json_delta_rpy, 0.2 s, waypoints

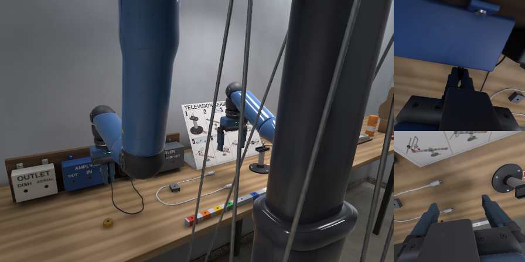R 410 -211 982, 0 0 -100, 0 -100 0, 94. L 451 267 910, 0 -1 -100, 11 -99 1, 11. Base. Camera -369 349 1333, 85 -44 -30, -45 -89 4

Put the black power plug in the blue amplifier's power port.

{"right": {"position": {"x": 0.2, "y": 0.1, "z": 0.2}}, "left": {"position": {"x": 26.5, "y": 2.2, "z": 0.6}, "grip": 0.00}, "base": {"forward": 0.5, "left": -0.2, "turn_left": 0.0}}
